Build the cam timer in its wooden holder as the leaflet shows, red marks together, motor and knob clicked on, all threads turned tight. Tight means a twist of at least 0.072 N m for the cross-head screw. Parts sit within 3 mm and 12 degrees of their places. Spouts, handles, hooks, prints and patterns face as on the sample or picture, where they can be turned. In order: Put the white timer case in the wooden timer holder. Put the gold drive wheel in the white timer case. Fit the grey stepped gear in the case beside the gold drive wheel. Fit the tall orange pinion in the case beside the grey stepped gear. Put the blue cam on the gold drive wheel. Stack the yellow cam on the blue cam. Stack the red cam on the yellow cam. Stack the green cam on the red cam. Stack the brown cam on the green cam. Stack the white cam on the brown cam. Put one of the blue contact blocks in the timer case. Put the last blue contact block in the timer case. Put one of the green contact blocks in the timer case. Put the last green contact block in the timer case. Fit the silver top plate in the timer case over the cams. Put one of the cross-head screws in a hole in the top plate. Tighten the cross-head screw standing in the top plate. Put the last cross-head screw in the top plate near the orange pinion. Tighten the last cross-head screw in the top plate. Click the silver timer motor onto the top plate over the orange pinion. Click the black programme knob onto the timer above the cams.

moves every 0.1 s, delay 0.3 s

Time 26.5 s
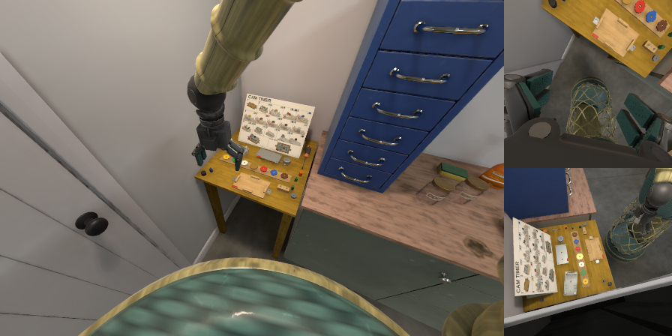C545 R474598352500600500598500482112e537462286

hold
R500502500
R500509500e500509500
R500517500e500518500
R500524500e499523501
R500525500e498522502
R500523499e499521501
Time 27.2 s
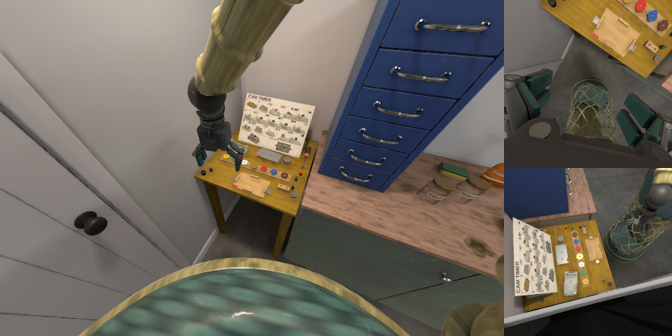C545 R474599352500600500598500482112e537461286

R499521500e500521500
R500520500e500521500
R500518500e501520499
R500512500e503517497
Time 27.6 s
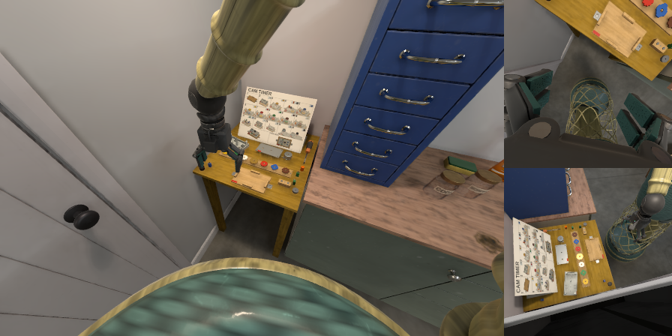C545 R474600352500600500598500482112e537462287

Re502509497
hold
hold
hold
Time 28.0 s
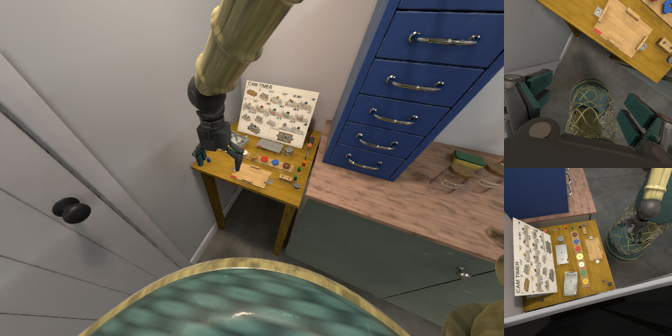C545 R474598352500600500598500482112e537462285

R500501500
R501501500
R505502500
R511504502
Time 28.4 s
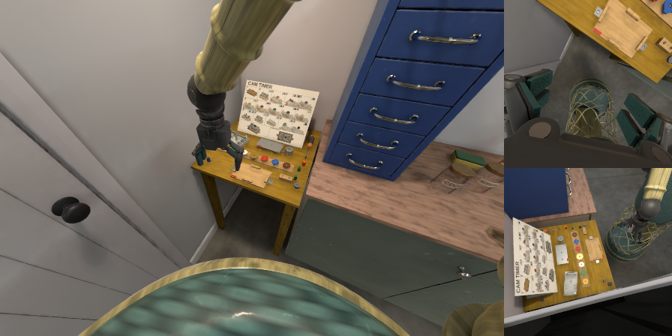C545 R474598352500600500598500482112e537462285

R520507504
R529511505
R538514507
R543515509
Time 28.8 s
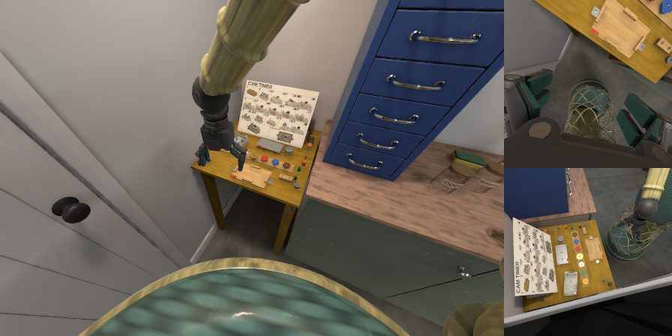C545 R480600353500600500598500482112e540462286

R546516509e525503509
R546516509e526504509
R545516508e524505509
R542515508e521505507
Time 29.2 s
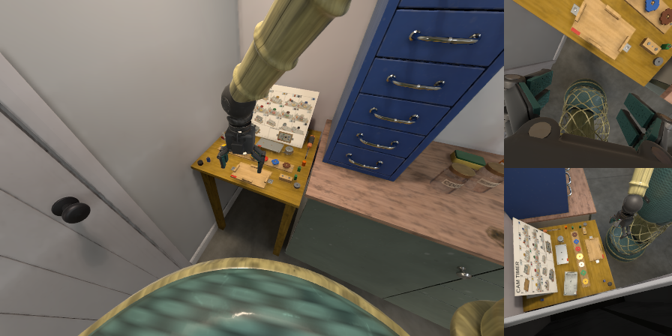C545 R499607356500600500598500482112e550463290

R536513507e518504506
R529510506e513504505
R520506504e508502503
R511504502e504501502
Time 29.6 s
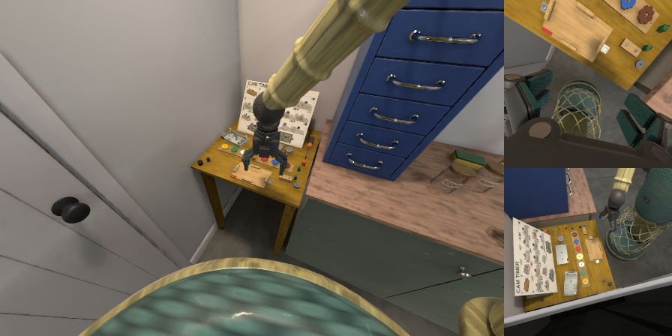C545 R514612359500600500598500482112e560465293

R505502500e500500501
R501501500500500499500e499500500
hold
hold
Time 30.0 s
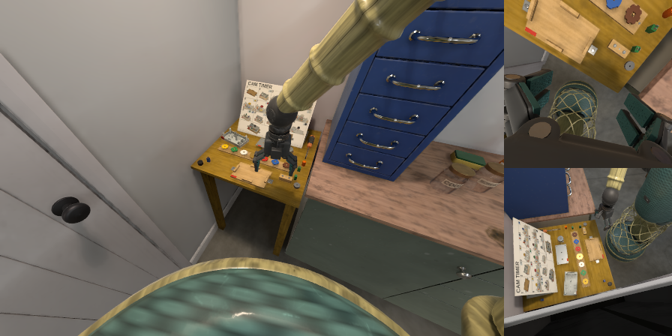C545 R521615360500600500598500482112e564466294

B500500502
B500500509
B500500522
B500500536
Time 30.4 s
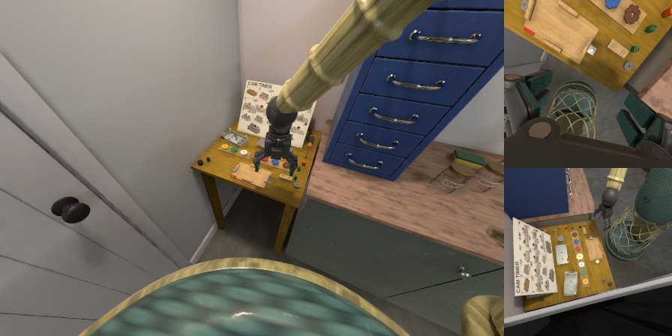C545 R521615360501600500598499482112e563466294

R498500500 B500500548
B500500558
R498500500 B500500566
B500500571
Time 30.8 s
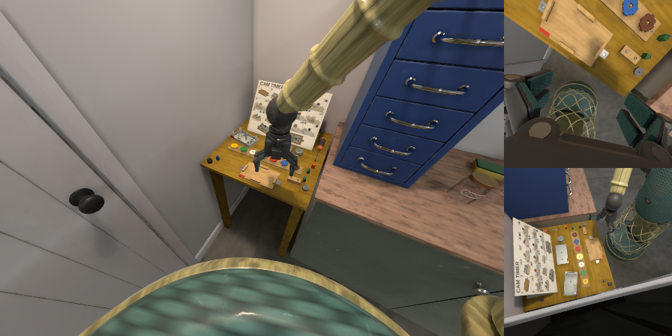C545 R521615360501600500598499482112e563466294

R499500500500499500500 B500500574
B500500575
B500500573
B500500567
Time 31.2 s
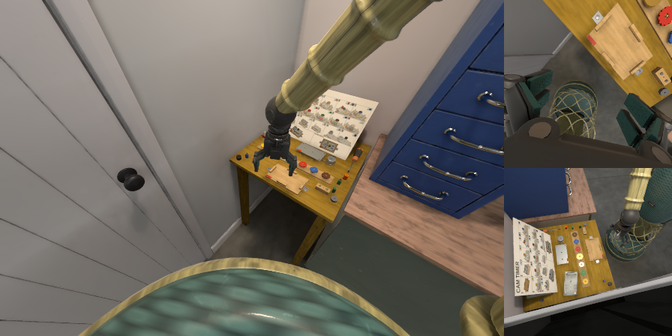C545 R520615360501600500599499483112e565466293

B500500559
B500500549
B500500537
R501499500 B500500524
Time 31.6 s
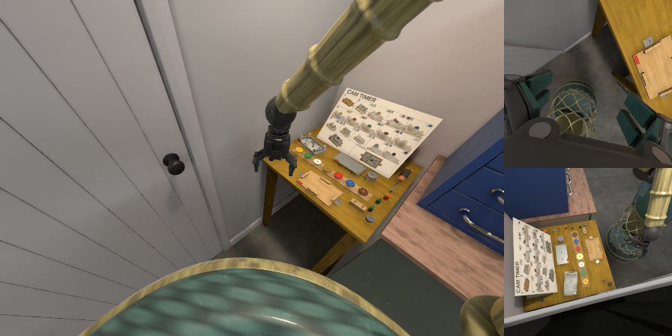C545 R520615360501600500599499483112e565466293

B500500511
R502500499500501500500
hold
hold
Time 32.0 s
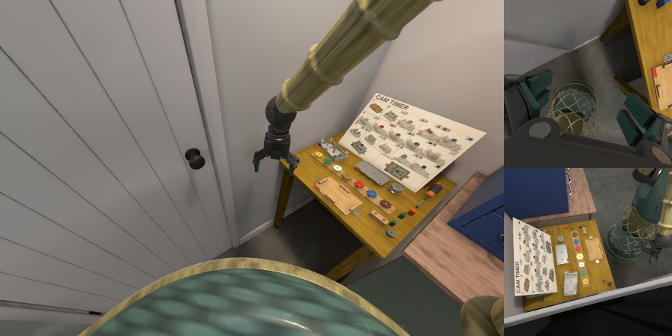C545 R520614360501600500599499483112e563466294

hold
R501500500
R505501503499501500500
R512504509498503500500e497503505
R521507517498505499500e493505508
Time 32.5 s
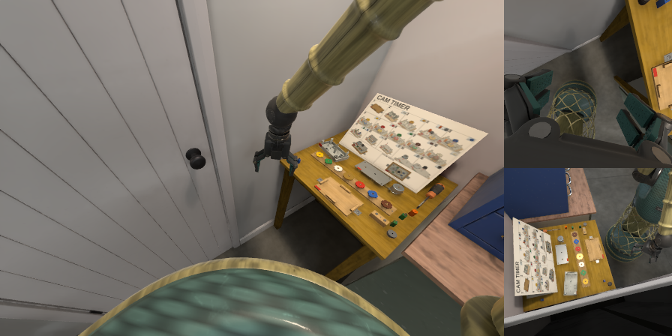C545 R521615360501600500598499482112e563466294

R530508523497506499500e493507512
R539509527496507500500e493509514
R547509531497509500500e491510516
R553508534498509499500e489512518
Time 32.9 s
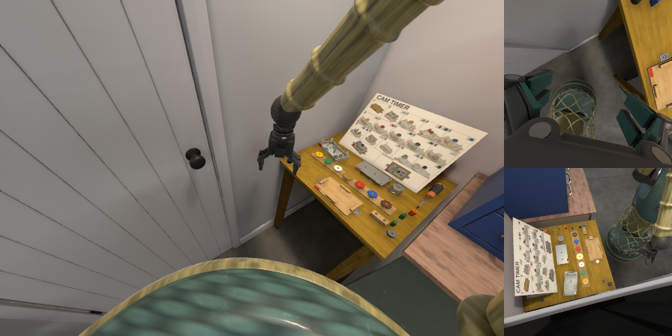C545 R528617365502600497597498477112e562468298

R557505536499509499500e488513518
R558502536500509500500e487514518
R559498535501508500500e486514517
R558494533503506499500e487513516
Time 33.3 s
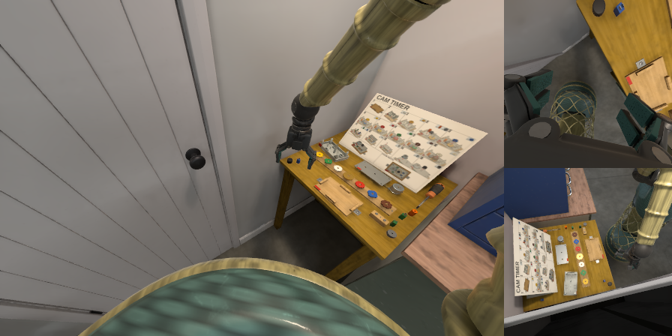C545 R552620381500600492593497464112e559473306

R553491530504505499500e488512514
R546490527505504499500e489511513
R538489522504502498500e490509510
R528490517504501498500e491507508
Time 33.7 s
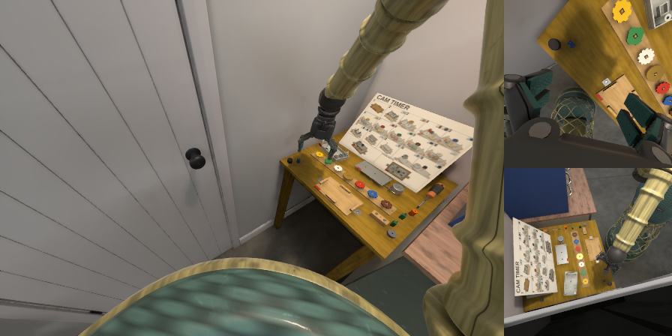C545 R574619393499600494589498455112e555479313

R518493511503501499500e493505505
R509496505
hold
R500500500
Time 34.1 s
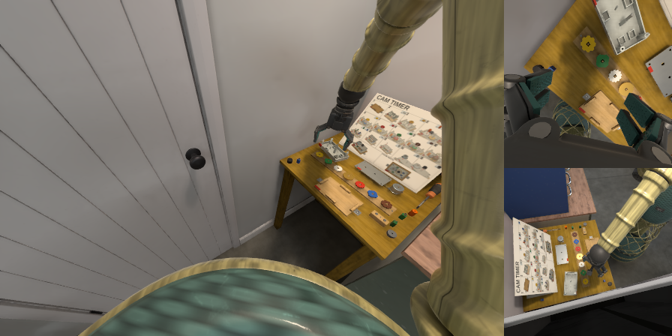C545 R589615402499600499588500452112e552483316

hold
hold
hold
hold
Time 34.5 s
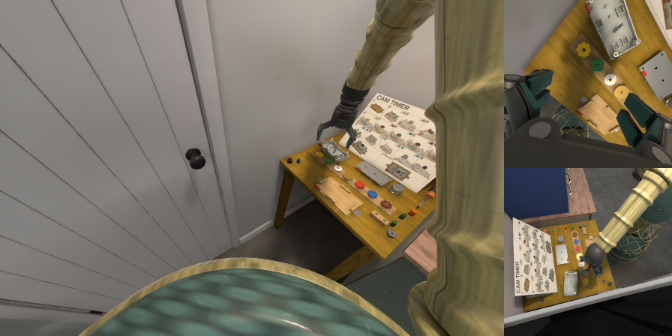C545 R590614403500600500588500452112e552483317

R499499500
R498499500
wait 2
R500500500
hold
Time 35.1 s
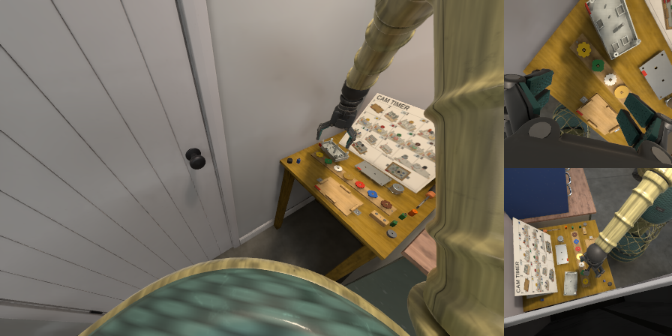C545 R590614403500600500588500452112e552483317

R502502503500497500500
R507504507500494500488
R514508515500487500500
R518511524500481500500
R524516531501475500500
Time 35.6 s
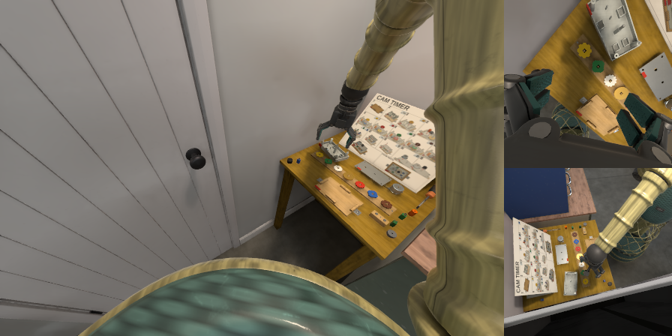C545 R591615405500600500590500456112e554484318

R528519535501471499500
R530520535501471499500
R528521533501472500500
R525521529501475500500
